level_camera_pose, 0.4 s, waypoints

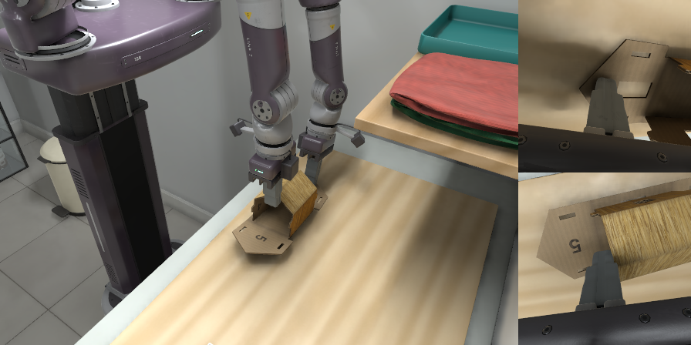R 28 530 596, 2 100 5, 52 -5 85, 0. L 128 619 760, -13 97 -22, -50 -25 -83, 0. Base. Camera 646, 0 61 79, 100 0 0
R507633399502600505552495585000 L532655440487597478450475417000 B500500500

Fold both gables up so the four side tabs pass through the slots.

R502638391502600505552495585000 L532650441488597479449476417000
